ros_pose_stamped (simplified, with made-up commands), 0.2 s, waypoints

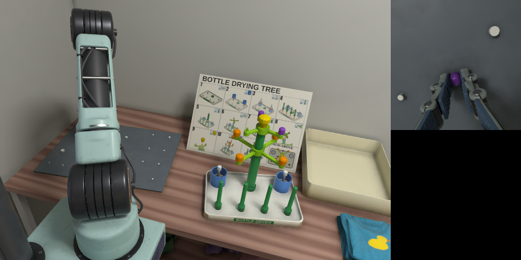R 502 311 34, 0 -1 -100, -55 83 0, 17. Base. Camera -325 -262 747, 80 19 -57, 27 -96 5
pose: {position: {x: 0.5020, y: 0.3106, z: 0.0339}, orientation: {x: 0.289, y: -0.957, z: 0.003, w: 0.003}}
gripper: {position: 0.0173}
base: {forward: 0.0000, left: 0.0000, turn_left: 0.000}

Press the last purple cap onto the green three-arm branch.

pose: {position: {x: 0.5023, y: 0.3105, z: 0.0342}, orientation: {x: 0.289, y: -0.957, z: 0.003, w: 0.003}}
gripper: {position: 0.0000}
base: {forward: -0.0001, left: -0.0002, turn_left: 0.000}
